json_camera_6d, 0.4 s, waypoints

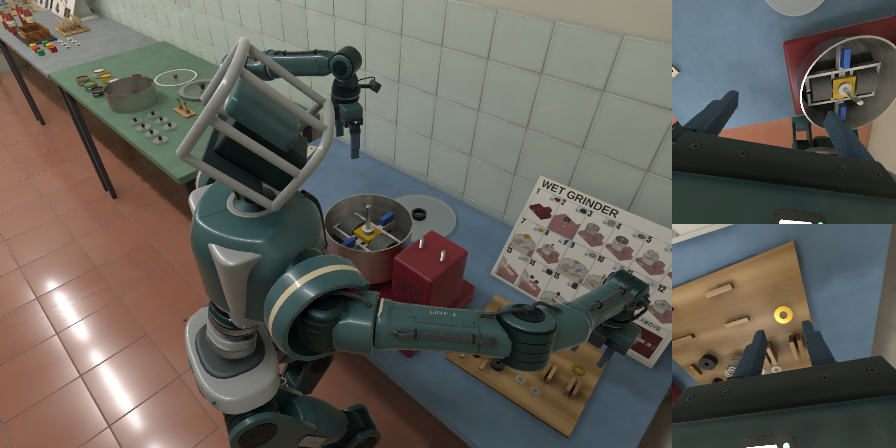R 553 282 986, 3 76 65, 68 46 -57, 46. L 29 -212 1173, 3 76 65, 31 61 -73, 110. Base. Camera 952, -4 -76 -65
{"right": {"position": [0.553, 0.282, 0.986], "rotation": [0.728, -0.465, 0.504, 0.685, 0.456, -0.568], "gripper": 0.046}, "left": {"position": [0.029, -0.212, 1.173], "rotation": [0.950, -0.222, 0.218, 0.310, 0.609, -0.731], "gripper": 0.110}, "base": [0.000, 0.000, 0.000]}

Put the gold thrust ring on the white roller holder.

{"right": {"position": [0.554, 0.328, 1.026], "rotation": [0.721, -0.470, 0.509, 0.692, 0.452, -0.563], "gripper": 0.046}, "left": {"position": [0.029, -0.212, 1.173], "rotation": [0.950, -0.222, 0.218, 0.310, 0.608, -0.731], "gripper": 0.110}, "base": [0.000, 0.000, 0.000]}
